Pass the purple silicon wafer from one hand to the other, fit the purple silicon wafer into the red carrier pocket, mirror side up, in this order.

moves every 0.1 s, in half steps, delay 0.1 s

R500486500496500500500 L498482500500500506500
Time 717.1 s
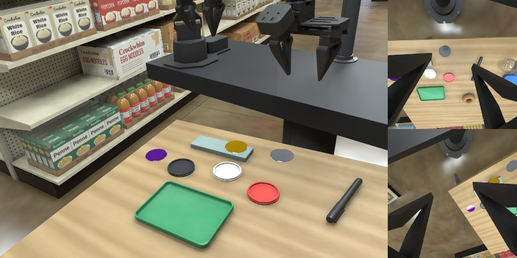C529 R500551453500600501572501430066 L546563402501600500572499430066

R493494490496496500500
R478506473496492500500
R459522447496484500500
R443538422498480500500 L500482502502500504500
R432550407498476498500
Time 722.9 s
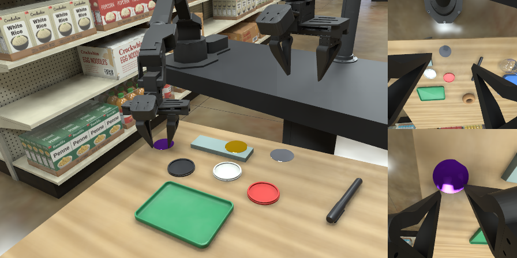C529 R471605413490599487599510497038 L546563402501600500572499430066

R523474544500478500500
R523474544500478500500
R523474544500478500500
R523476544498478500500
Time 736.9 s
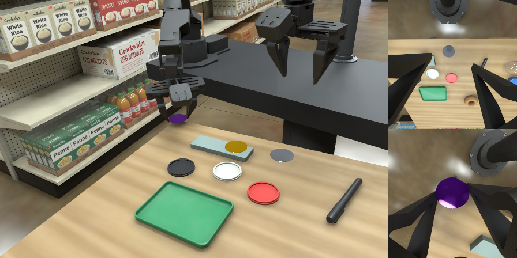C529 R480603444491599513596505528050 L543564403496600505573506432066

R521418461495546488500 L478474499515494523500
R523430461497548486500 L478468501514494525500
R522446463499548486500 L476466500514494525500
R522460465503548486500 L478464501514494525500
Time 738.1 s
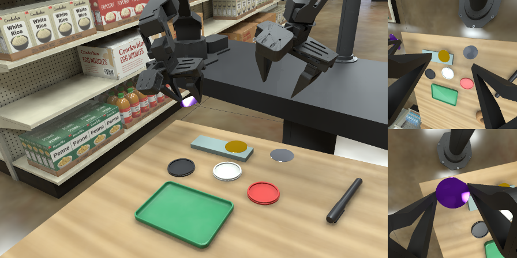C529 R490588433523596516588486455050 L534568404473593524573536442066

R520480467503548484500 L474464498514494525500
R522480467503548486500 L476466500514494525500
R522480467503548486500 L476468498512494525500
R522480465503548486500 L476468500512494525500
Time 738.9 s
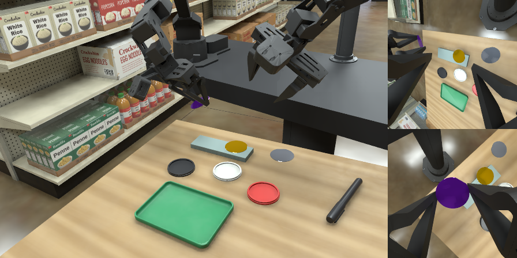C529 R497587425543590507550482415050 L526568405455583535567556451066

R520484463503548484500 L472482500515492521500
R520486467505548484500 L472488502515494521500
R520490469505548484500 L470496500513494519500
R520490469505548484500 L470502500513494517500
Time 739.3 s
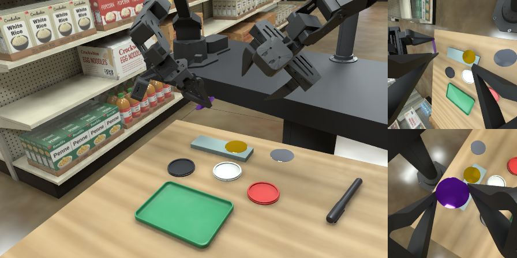C529 R501585420551586497525482405050 L522567405446575539561567458066

R520488469505548484500 L470504500515492515500
R522484469503550484500 L470506502515492515500
R522480469503548486500 L468506502515492517500
R524476469501546486500 L466508504513492515500
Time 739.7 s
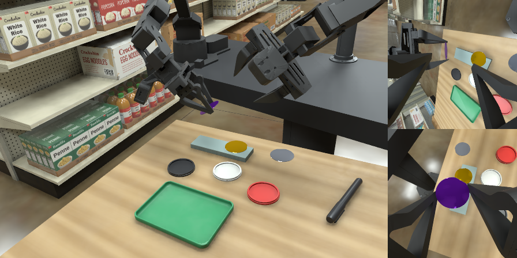C529 R504587415555582486494487401050 L517568406438566543556575465066

R524466469499542488500 L466510506511494515500
R522462473497536488500 L468512506509494511500
R517456477495530492500 L469508508507496508500
R513450481492522494500 L475500508
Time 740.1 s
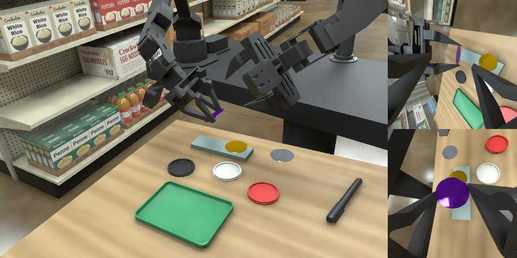C529 R506590412556580478473493404050 L513571407434560545552580470066

hold
R507444488490506497500 L486484505
hold
hold
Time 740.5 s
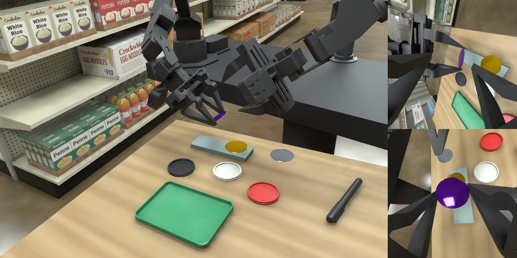C529 R507591411556579475465495407050 L511573408433559546552581473066

hold
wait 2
L494496496502498504460
L495510490504496502500
L495524486506494500500
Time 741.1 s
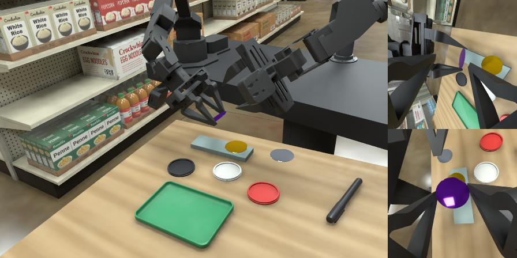C529 R507591411556579475465495407050 L511573408433558546551581473039

L493534482508492499500
L485530485508492499500
L477524488508492501500
L472518498
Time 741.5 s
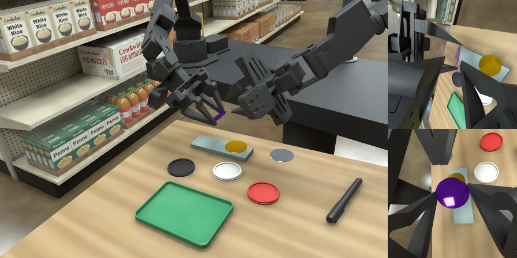C529 R507591411556579475465495407050 L510579406432557546554581478026

L470510506504496504500
L473504510
L477500513
L481492511
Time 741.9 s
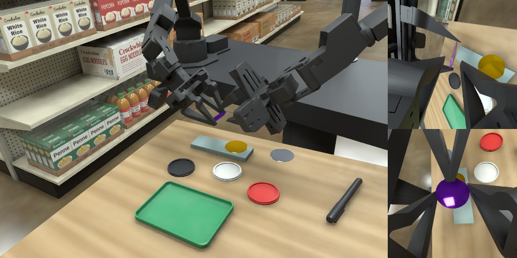C529 R507591411556579475465495407050 L507584407432557546555581481026

hold
hold
hold
hold
hold
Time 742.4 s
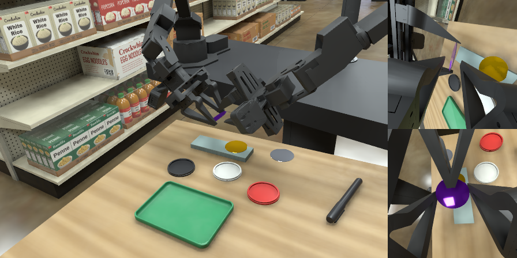C529 R507591411556579475465495407050 L506584407432557546555581480026

hold
L492482503502500506497
L492482503502500506497
L492484501500500504497
L494486502
L494486502500500502497
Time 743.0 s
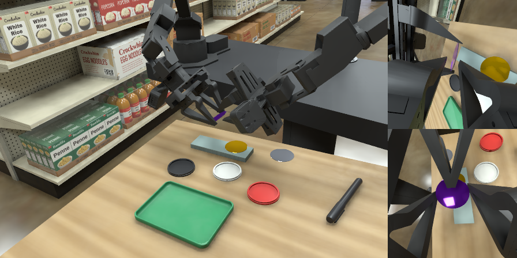C529 R507591411556579475465495407050 L506584407431556546554582481020

hold
L492484501500500504497
hold
L492484501500500504497
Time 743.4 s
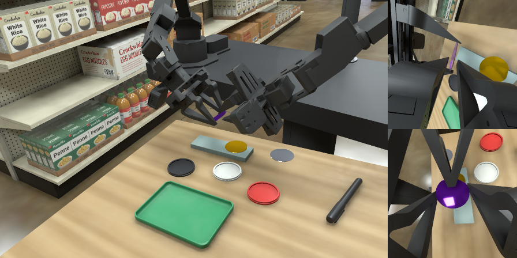C529 R507590411556579475465495407050 L506584407432557546555582481014

hold
L492482501500500504497
hold
L492482501502500504497
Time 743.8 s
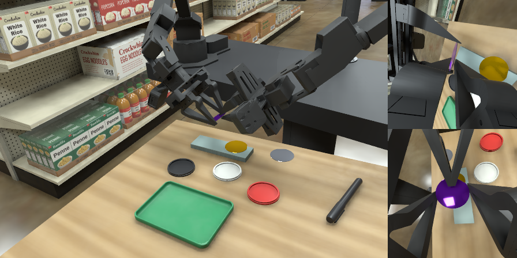C529 R507590411556579475465495407050 L506584407432557546555581481006

hold
hold
hold
hold
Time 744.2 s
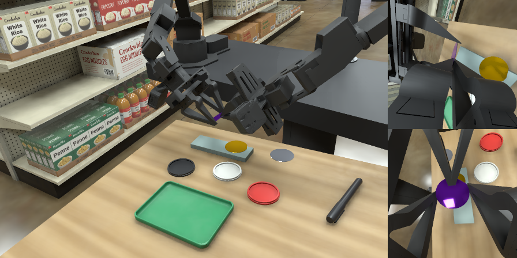C529 R507590411556579475465495407050 L506584407432557546555581481000

hold
R505446490490500499516
hold
hold
hold
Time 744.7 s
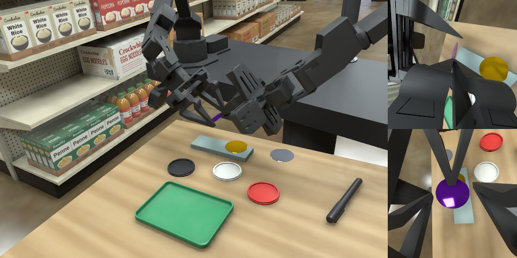C529 R507590411556579475464495407066 L506584407432557546555582481000

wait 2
R496438494
R486424503
R469406518 L498480494
R450390535 L511474481498502504500
R437382552 L525472455
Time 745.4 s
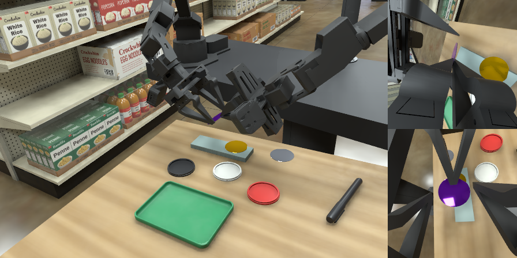C529 R506588412556579475465496407066 L506584407432557546555582481000

R434382564 L535466428494502504500
R435388572 L538452408494502506500
R439398574 L537446396492502507500
R448410567 L537452392492502507500
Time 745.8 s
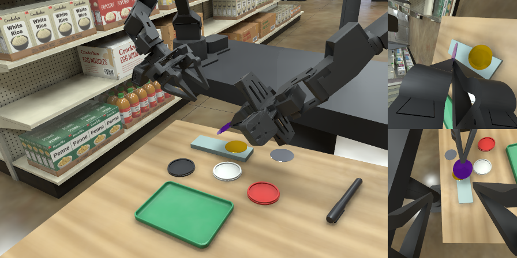C529 R497577421557578474465495407066 L511587399434560546557579479000

R458424555 L537460390490504507500
R471438540 L537470390490504507500
L535480392490504507500
R491456511 L529490398490502507500
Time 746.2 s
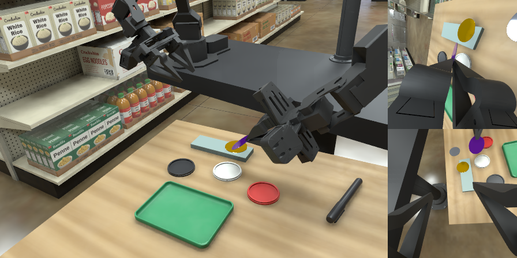C529 R490570430557578474464495407066 L518588383436562545557578474000

L524504411490502505500
L518516431
L511526453
L504524472498500502500
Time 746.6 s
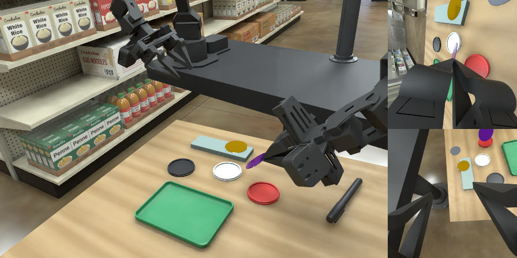C529 R489570432557578474464495407066 L523590368435564542556577469000

L499512484498500502500
hold
hold
hold
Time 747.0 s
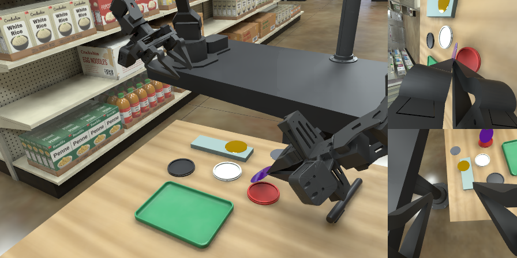C529 R489570432557578474464495407066 L524594366436564542556577469000

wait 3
L495492490
L495498486498498504500
L493502480
L493506478498496504500
L493506480
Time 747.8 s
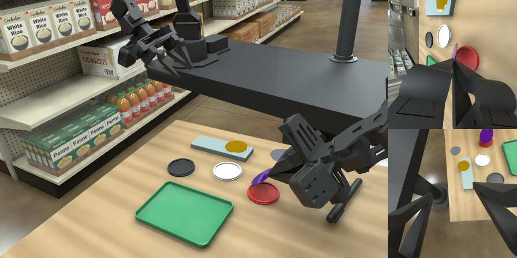C529 R489570432557578474464495407066 L524595366436564542556576468000

L491502483
L491498487498498504500
hold
hold
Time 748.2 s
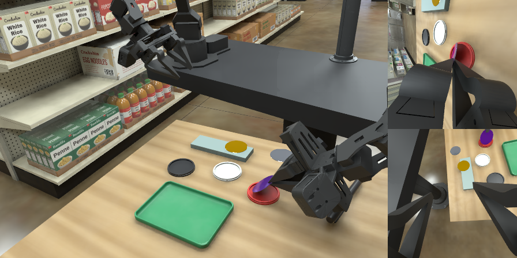C529 R489570432557578474464495407066 L524598364436565541557576469000

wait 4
L489484491
L489480491
hold
L491482491500500504500
hold
hold
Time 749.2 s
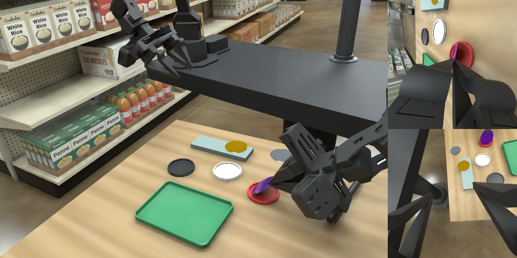C529 R489570432557578474464495407066 L524598364436565541557576469000

hold
hold
hold
L488486497500500504518
L486484501498500504500
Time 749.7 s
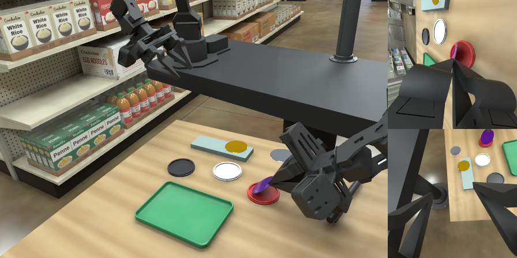C529 R489570432557578474464495407066 L524598363436565541557576469000

L482470499494500502500
L480456499486500497500
L478456497482500493500
L478460497479500489500
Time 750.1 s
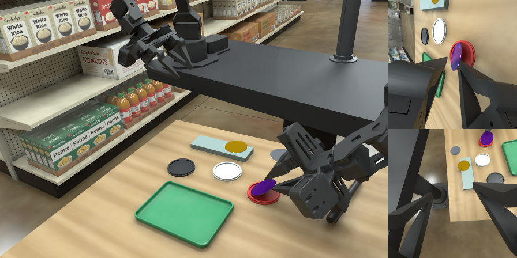C529 R489570432557578474464495407066 L524598364438567540559574468018

L482476499477502485500
L484492501477502481500
L486496501481502483500
L488492499485502487500
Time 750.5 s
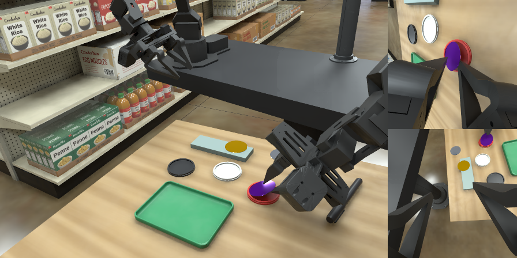C529 R489570432557578474464495407066 L523600364447578534568563463018

L494480496488502495500
L499464490492502503500
L501458488
L503456486
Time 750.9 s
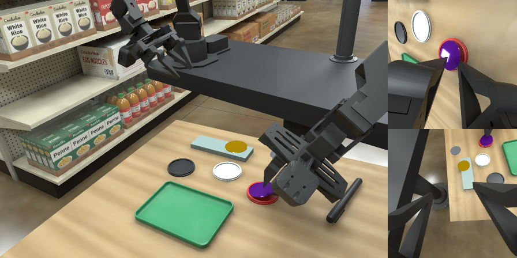C529 R489570432557578474464495407066 L523601364453583529572555458018

L505454484
L505452482
L503452486
hold
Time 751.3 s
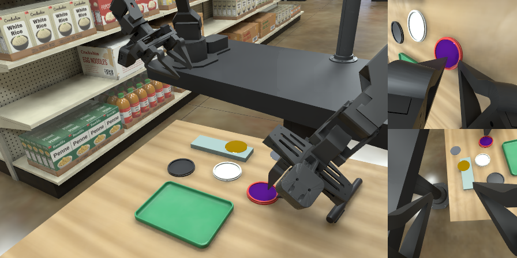C529 R489570432557578474464495407066 L526602362454584529572555458018

hold
L490452493
L490448493
L495430490
L503404484
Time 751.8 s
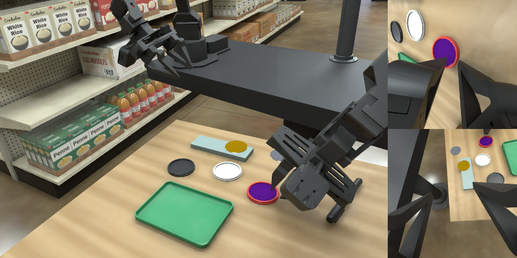C529 R489570432557578474464495407066 L526601362454584529572555458018

L515376477
L528356472495500510540
L538356464495498510540
L544366463495498510530
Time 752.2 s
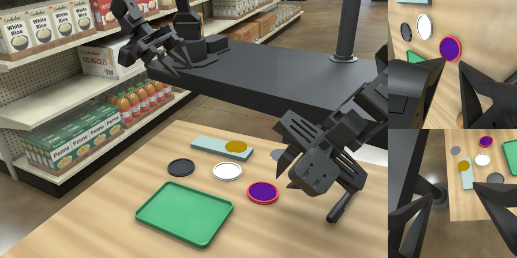C529 R489570432557578474464495407066 L529592360453583529572555458036

L542386465
L534406470
L521426479
hold
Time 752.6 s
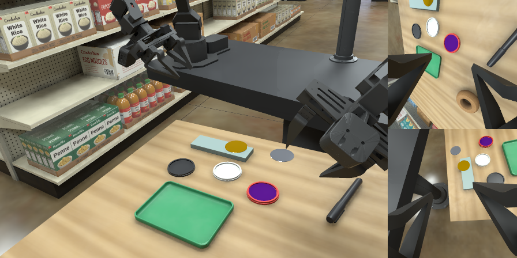C529 R489570432557578474464495407066 L535579355452583529572556458066

hold
L502458496
hold
hold
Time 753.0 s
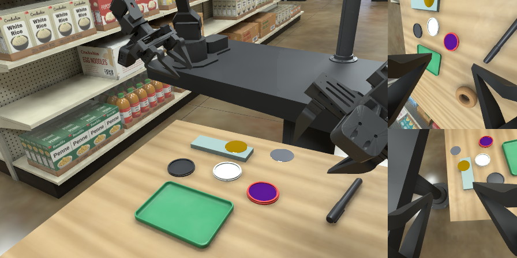C529 R489570432557578474464495407066 L537577354453583529572556458066

hold
hold
hold
hold
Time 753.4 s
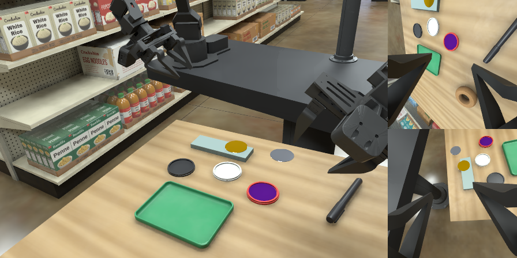C529 R489570432557578474464495407066 L537577354453583529572555458066

hold
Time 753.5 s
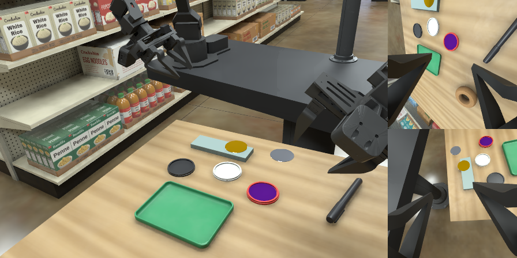C529 R489570432557578474464495407066 L537577354453583529572555458066

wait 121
R500466498
done
